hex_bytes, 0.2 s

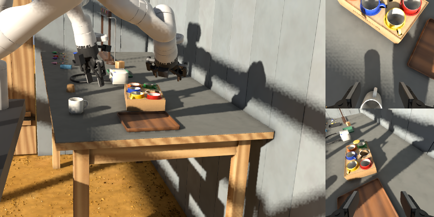R 33 319 1515, 8 64 77, 98 9 -18, 72. L -235 378 1640, 20 97 17, 69 -1 -73, 67. Camera 502, 1 28 96, 100 -5 0

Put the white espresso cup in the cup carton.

80080080080080080027A61877F7AD800800800369
